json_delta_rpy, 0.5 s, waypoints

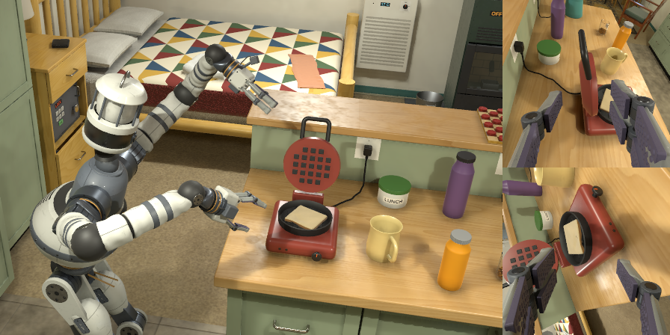R 508 -135 1089, 58 58 -57, -39 -41 -82, 70. L 499 252 1254, 81 -21 -54, -10 -97 23, 55. Camera 703 -1593 2079, -12 86 -50, 99 16 5

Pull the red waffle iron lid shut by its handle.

{"right": {"position": {"x": -54.2, "y": -117.2, "z": 8.7}, "rotation": {"roll": -0.1, "pitch": 0.5, "yaw": 0.4}, "grip": 1.00}, "left": {"position": {"x": 78.4, "y": -4.5, "z": -0.5}, "rotation": {"roll": -5.0, "pitch": 0.0, "yaw": 6.2}}}
